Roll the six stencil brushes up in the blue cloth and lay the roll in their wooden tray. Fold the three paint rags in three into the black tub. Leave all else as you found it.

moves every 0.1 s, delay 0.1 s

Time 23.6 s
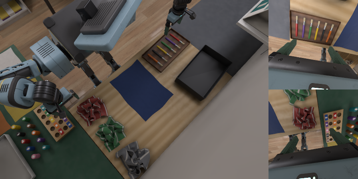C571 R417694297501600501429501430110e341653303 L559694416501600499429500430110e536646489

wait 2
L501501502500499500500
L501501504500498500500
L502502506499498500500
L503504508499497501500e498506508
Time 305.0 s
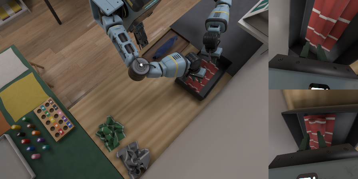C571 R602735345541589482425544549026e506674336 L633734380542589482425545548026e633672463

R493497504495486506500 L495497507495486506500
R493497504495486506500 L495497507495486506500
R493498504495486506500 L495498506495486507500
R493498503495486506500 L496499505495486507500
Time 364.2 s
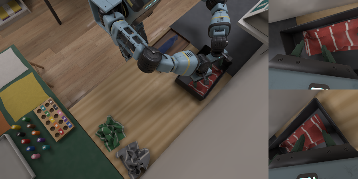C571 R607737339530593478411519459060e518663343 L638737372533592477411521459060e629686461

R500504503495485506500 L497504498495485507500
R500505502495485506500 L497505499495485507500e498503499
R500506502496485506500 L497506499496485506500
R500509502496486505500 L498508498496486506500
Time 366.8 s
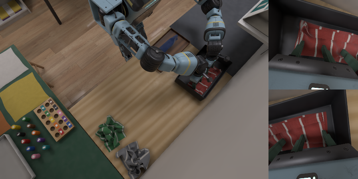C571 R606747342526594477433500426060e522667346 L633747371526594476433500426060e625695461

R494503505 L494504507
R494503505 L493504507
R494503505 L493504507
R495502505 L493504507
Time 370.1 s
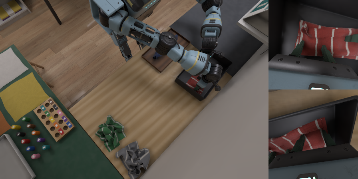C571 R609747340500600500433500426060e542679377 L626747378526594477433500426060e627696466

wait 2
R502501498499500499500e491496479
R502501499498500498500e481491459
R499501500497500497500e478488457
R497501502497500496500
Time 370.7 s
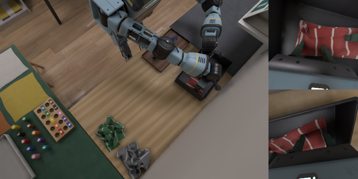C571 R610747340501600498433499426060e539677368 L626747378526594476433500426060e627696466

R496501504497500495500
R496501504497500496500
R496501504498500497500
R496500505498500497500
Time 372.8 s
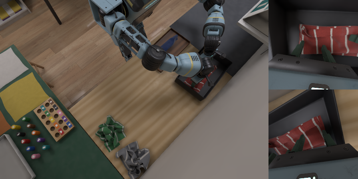C571 R604743343513599491421505438060e524667348 L627743378526595482422509438060e628692464

R497500498503514498460 L501501501506514498460
R497500498504517498460 L501500501507517498460
R497501498504517498466 L501500501507517498465
R497501498503517498500 L502500501507516498500
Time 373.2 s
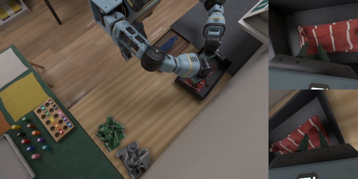C571 R603743342514599493412509453026e522667346 L627743379525596485413515453027e629690463

R497500498503517497500 L502500501506516497500
R498500499503517497500 L501501500506517497500e501490496
R499500499504517497500 L501501500507517498500
R499500499504517498500 L502500500507516498500
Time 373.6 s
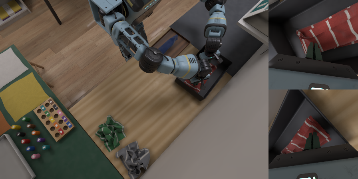C571 R602743342516598494404514478003e520666344 L628743379525596488405522478004e629687461

R499501499504517498500 L501501501507516498500
R500500500504517498500 L501499500507516498500
R499500500504517498500 L500500499507517498500
R499500501504517498500 L500501499506517499500
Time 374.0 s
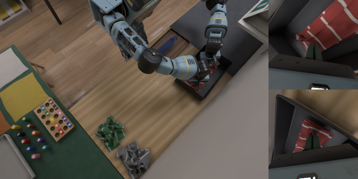C571 R602743341518598495402518505003e519667343 L628743379526596492404526505004e628684459

R499501500504517498500 L500501499506516500500
R500501500505517499500e498499499 L500501498507516500500
R500501500505517499500 L500501498507517499500
R500501500505517498500 L499501498507517499500
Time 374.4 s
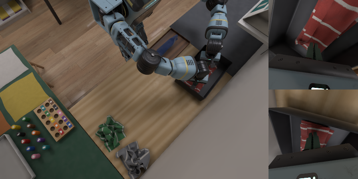C571 R601743342520598497407519532003e518667343 L628743378525597496408525532004e627683456

R499502500505517498500 L499501497507516500500
R500502501505517499500 L499502497506516500500
R500501501504516499500 L499502497506516499500
R500501501503513499500 L499501498505513499500
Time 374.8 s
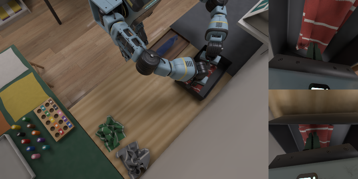C571 R601744342522598499419518556003e517667342 L628744377525597500420521556004e626682453

R500501500503509499500 L499500498504509500500
hold
L500501499500501500500
hold
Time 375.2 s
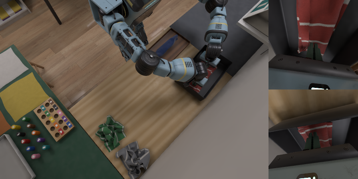C571 R601744342523597500429517568003e516668341 L628744376526597502429517568004e624681451

hold
R501502499 L500502501
R501504498 L500505500
R502507499 L500508500501500501500
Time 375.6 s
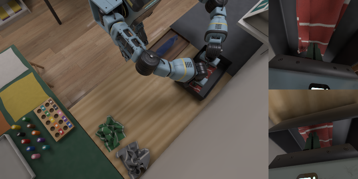C571 R601744342523597500428517568003e516668342 L628744376526597502429518568004e625681451

R503508498501500501500 L500508500
R503507498 L501507499
R502504499 L500505499500500500497
hold
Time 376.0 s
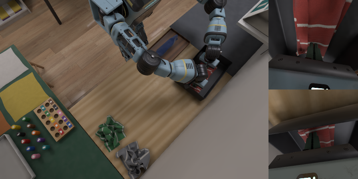C571 R603747341522598501428516568003e518670343 L628747376525597502429517568004e624683450

L500503500501500500505
L501503500
hold
hold
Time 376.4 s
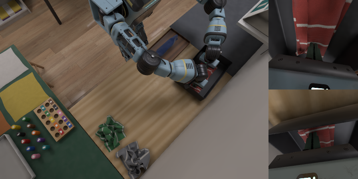C571 R603747341522598501428516568003e518670343 L628747376525597503429516569003e623683450

hold
R505503495500500501540 L505503496500500500540
R509502491500500501540 L509502492500500500540
R511502490500500500540 L510502490500500501540
R510502491500500500539 L510502491e494496491
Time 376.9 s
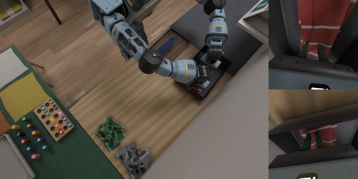C571 R605746338522598501428515568023e520671345 L630747374525597503429516569038e622683448

R505502495 L506503495
R501504498
hold
hold
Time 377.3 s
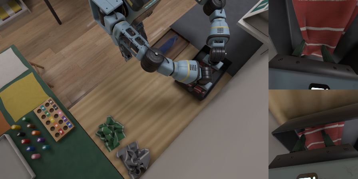C571 R607746336522598501428515568055e523672348 L632746372524597503429515569056e621681446

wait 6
L502501499499500498500
L503499498498500497500
L504496497497500497500
L504493497497501496500
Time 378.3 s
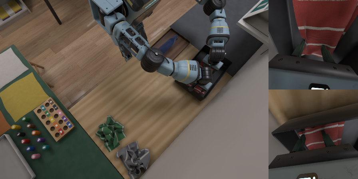C571 R607746336522598501428515568055e523672348 L633746372526597502429517568056e621681446

L502495498
L500499499499500499500
L500500499
hold
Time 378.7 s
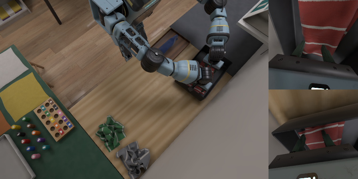C571 R607746336522598501428515568055e523672348 L634744371529596499430522568056e622680447

hold
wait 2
L501501499
hold
hold
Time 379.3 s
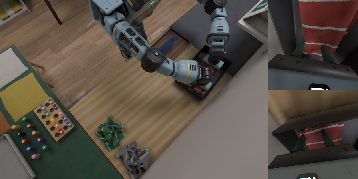C571 R607746336522598501428515568055e523672348 L634744371529596499430522568056e622680447

hold
L503500497498501498466
L506500493496501495500
L508500492496501495500
L508500492497501495500
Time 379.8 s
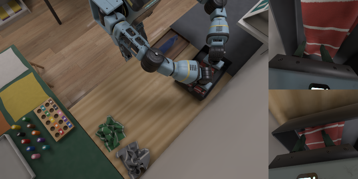C571 R607746336522598501428515568055e523672348 L635744369533594496432527568042e622680447

L508500493497501496500
L507501493497501496500
L508502493497501496500
L507502492498501497500
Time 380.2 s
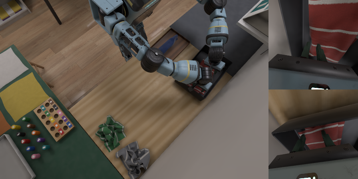C571 R607746336522598501428515568055e523672348 L639744366539592491435534568022e622680447

L506501494498501498500
L504501496
L502501498499500499500
hold
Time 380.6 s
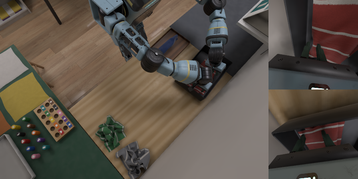C571 R607746336522598501428515568055e523672348 L641744364542590488437538568022e621681446

L500501500
hold
R500503500 L501500500
R500496500498500498500 L500495500499500499500
R500487499496501496500 L499488501498501497500
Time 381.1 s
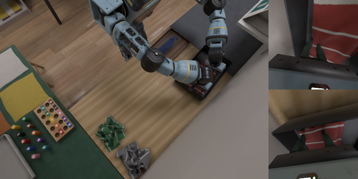C571 R607746336521598501428515568055e523672348 L641744363542590487437539567022e621681446

R499476500494501494500 L496480504496501496500
R497470503494501493500 L493476507495501496500e513487514
R492470506494501495500e484470487 L490475511496501498500e514486515
R488473509495501497500 L487476514497501500500e513488516
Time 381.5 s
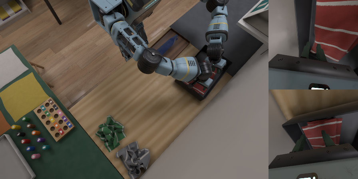C571 R607737337529596494431525567055e517664342 L639736365547586482441546566022e625677450

R485477511495501498500 L485478516497500501500e512490517
R483479512495500498500 L484478517497500501500
R481481513496500498500 L482481519498500501500
R481480513496501498500 L482480519498500501500
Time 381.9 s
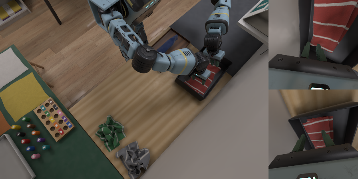C571 R600727342533593486433533566055e510653338 L633727372546586477441549564022e631672458

R480481514497501500500 L482481519499500503500
R480482515497500501500 L481482519500500504500
R479482516497500502500 L481483520501500505500
R478483516498500503500e491481500 L481484520501499505500
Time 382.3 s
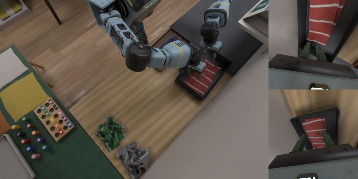C571 R591718348533592480434538565055e504644336 L624718381543587475439548563022e634669464

R477484516498500503500e490481501 L481484520501499505500e502494505
R477485516498500502500e490483501 L480485520502500505500e504491508
R476487517498500502500 L480487521502500505500
R477485516498500502500 L482486519501499504500
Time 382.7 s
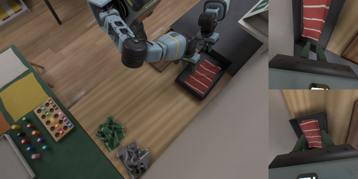C571 R582712355530593478432537563055e500637336 L617712388537590476436543563022e636666468

R481491513 L485491515501499504500
R487494509499500502500 L490494511
R494497504 L495498505
L499500501
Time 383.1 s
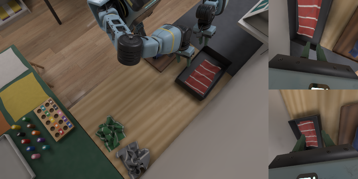C571 R572707361528593475431537562055e496632337 L609707397532592478433539563022e637665470

hold
hold
L500500500
B500498500
B500496500
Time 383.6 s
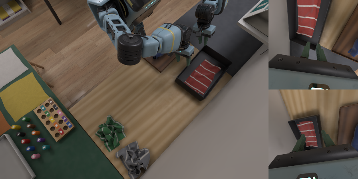C571 R572706362527593475431537562055e496632337 L609707397532592478433538563022e637664470

B500494500
B500491500
B501488500
B501485500
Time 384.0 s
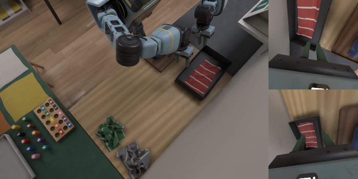C571 R570706360527593475431537562055e494632335 L607707395532592478433538563022e635664468

B501483500
B500480500
B501478500
R499500500 B501476500
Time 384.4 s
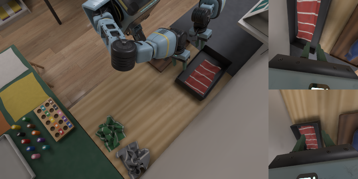C571 R565706354527593475431537562055e489632329 L602707390532592478433538563022e630664463

B501474500
B501472500
B501470500
B501469500
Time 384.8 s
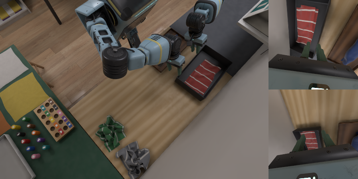C571 R557706346527593475431537562055e481632321 L594707381532592478433538563022e622664455

B501467500
L500500500500500501500 B502465500
B502464500
B501463501
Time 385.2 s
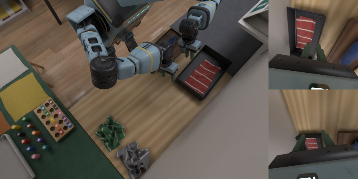C571 R547706336527593475431537562055e471632311 L584706371532592478433538563022e612665444

B501463501
B502462500
B502461500
B501461500
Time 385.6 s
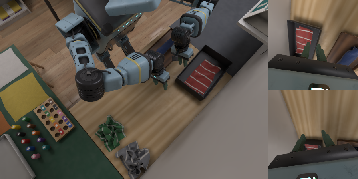C571 R536706324527593475431537562055e460632298 L572706359531592478432538563022e600665433

B501461500
B502461500
B502461500
B502461500
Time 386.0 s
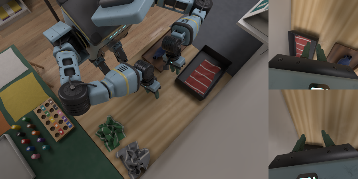C571 R524706311527593475431537562055e448632286 L560706346531592478432538563022e589665420

B501462500
B501463500
B501464500
B502465501
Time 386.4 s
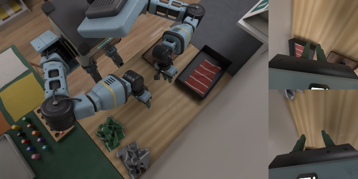C571 R514706300527593475431537562055e436632274 L550707335531592478432538563022e577665408

B502467501
B501468500
B501470500
B501472500
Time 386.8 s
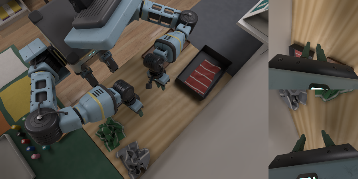C571 R502706288527593475431537562055e426632263 L539707323531592478432538563022e567665397

B501473500
B501475500
B501478500
B501480500
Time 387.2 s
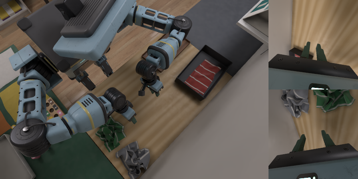C571 R494706279527593475431537562055e418632254 L530707314531592478432538563022e558665388

B501482500
B501485500
B500488500
B500490500
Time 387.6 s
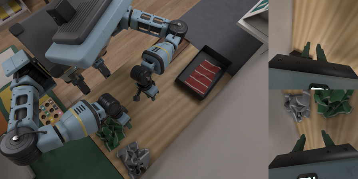C571 R489706274527593475431537562055e413632248 L525706309531592478432538563022e553665382

B500493500
B500496500
hold
hold
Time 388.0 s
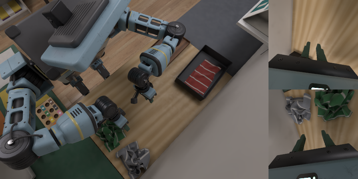C571 R486706271527593475431537562055e410632246 L522706306531592478432538563022e551665380

hold
hold
hold
R493501493501501501471 L494502494501501501505
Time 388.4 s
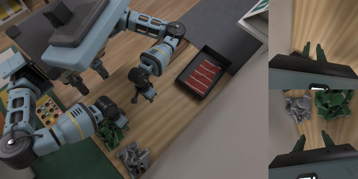C571 R486706271527593475431537562055e410632246 L523707306531592478432538563022e551665380

R486502486502502501500 L488505487502502502500
R479504479503503502500 L482509479503503503500
R475506474503503503500 L478511475503504505500
R473507472503504503500 L477513473503504505500
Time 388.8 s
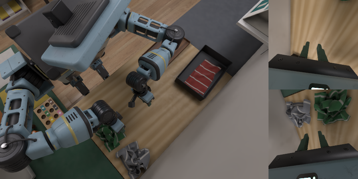C571 R481707266525594477432534565027e404633243 L518709301528594480433534566027e548666373

R473507473503504503500e468505492 L477514473503504505500
R473507473504504504500e470505494 L476515473504504505500
R474508473504504504500e473508495 L476515473504505505500
R475509473503504503500e474509496 L476516473503505505500
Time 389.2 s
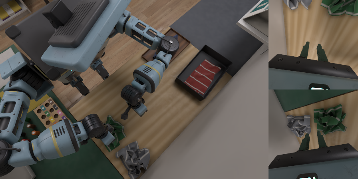C571 R469710254519596481435527571026e390636239 L508715289520597484435525572027e541670361

R476509474503504503500e476509497 L477517474503504505500
R476509475504504504500e478508498 L478517475504504505500
R477510475504503504500 L478517474504504504500
R478510475504503504500 L478518474504503504500
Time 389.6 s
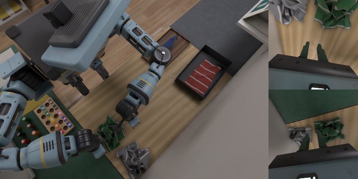C571 R460714244515598485437521575026e378640237 L499721279512599488438517577027e531673349

R478511476504503504500 L478517474504503504500
R479513477504503504500 L479520476504503504500
R481515478504503504500 L480523478504503504500
R486518483505504504500 L483527482504503504500
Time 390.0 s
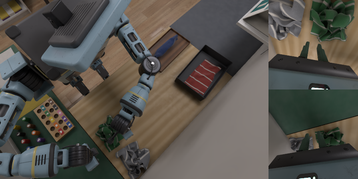C571 R450718233509599491440512579026e371645237 L489729267505600495441507581027e518677338

R490520487505504505500 L487530487504502504500
R495517493504502504500 L493526493
R499513497502501503500e507501499 L497519497500500501500
R500507499 L499510499
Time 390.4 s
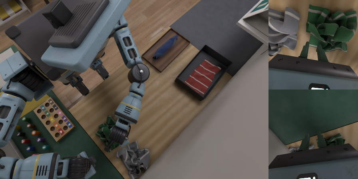C571 R444727226501600499444502583026e371649236 L482742260499600501444498583027e505682333

hold
hold
hold
R500500500501500500500
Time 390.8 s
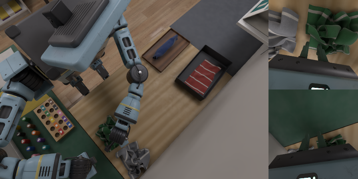C571 R444729226500600499444500583026e373649236 L482745260499600501444498583027e504684333

hold
R500500500 L500500501
hold
L501500501
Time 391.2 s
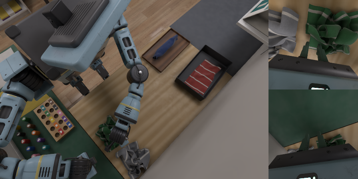C571 R444729226500600500444500583026e373649236 L482745260499600501444499583027e504684333

hold
hold
hold
L502501500501500500500
L505504500
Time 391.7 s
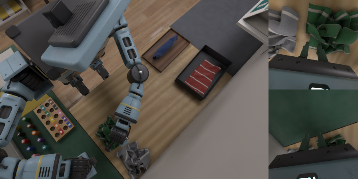C571 R444729226500600500444500583026e373649236 L482745260499600501444498583027e505684333

L506508500501500501500
L506511500
L503510500
L501507500
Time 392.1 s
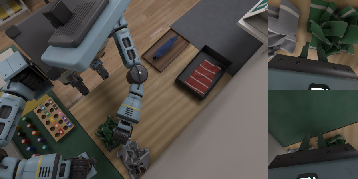C571 R444729226500600500444500583026e373649236 L485748260498600502444497583027e504685333

hold
L500501500
hold
hold
L500501500
L500502500
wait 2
